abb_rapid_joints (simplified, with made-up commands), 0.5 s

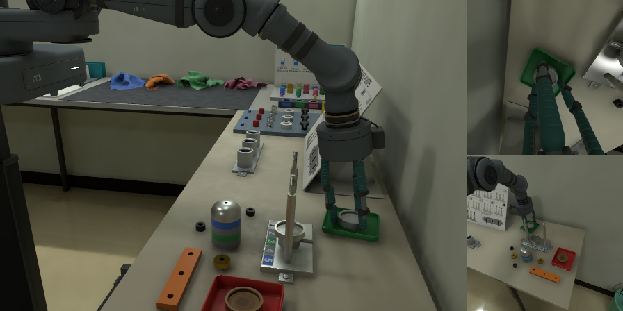R joints -5 1 87 37 -14 52 20, 772 55 27, 19 1 -98, -47 -87 -11, 55. Torso joints 864. Base. Camera 658 -694 429, -17 92 -36, 98 18 1
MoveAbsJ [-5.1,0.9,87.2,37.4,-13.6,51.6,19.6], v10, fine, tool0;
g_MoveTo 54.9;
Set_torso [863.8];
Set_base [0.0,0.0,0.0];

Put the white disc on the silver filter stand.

MoveAbsJ [-6.0,3.3,78.9,44.3,-15.3,55.3,28.3], v100, fine, tool0;
g_MoveTo 49.2;
Set_base [0.0,-0.2,0.0];
